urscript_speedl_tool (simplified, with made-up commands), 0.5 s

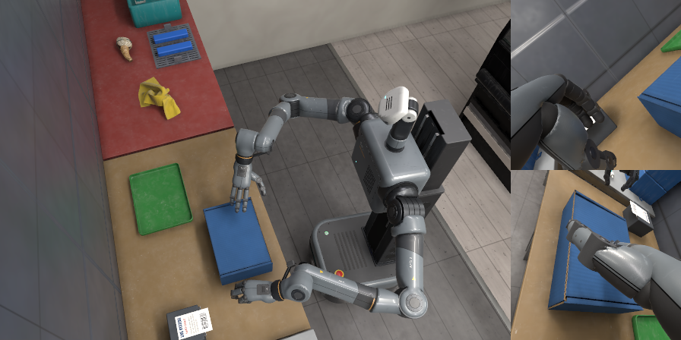R -68 1380 839, -5 99 11, -19 10 -98, 50, tips 94 75 65, 33 142 98, 6 143 111, -19 117 116. L -67 1396 435, -44 90 1, 90 44 0, 41, tips 17 -13 123, 25 -67 124, 6 -72 124, -13 -40 66. Base. Camera 2343, -2 83 56, 100 2 0

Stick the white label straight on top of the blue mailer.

right: speedl(in_tool([-0.148, -0.033, 0.010, 0.05, -0.15, -0.41]), a=5)
right: rq_move(120)
right: set_thumb([0.000, 0.000, 0.000])
right: set_index([0.000, 0.000, 0.000])
right: set_middle([0.000, 0.000, 0.000])
right: set_ring([0.000, 0.000, 0.000])
left: speedl(in_tool([-0.076, -0.060, 0.077, 0.57, -0.24, -0.30]), a=5)
left: rq_move(223)
left: set_thumb([0.001, -0.041, -0.006])
left: set_index([-0.001, 0.011, -0.004])
left: set_middle([0.000, 0.011, -0.005])
left: set_ring([0.000, 0.000, -0.001])
set_base([0.000, 0.000, 0.000])
